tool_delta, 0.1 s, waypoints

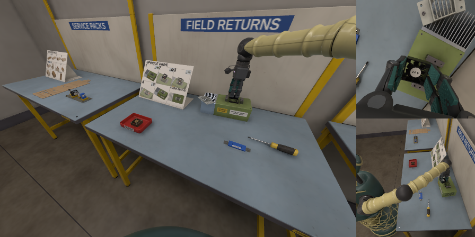R 331 310 686, -1 100 -1, 21 1 98, 49. Base. Camera 476, 0 59 81, 100 0 0

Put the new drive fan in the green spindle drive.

R482535509499499511487 B500500500
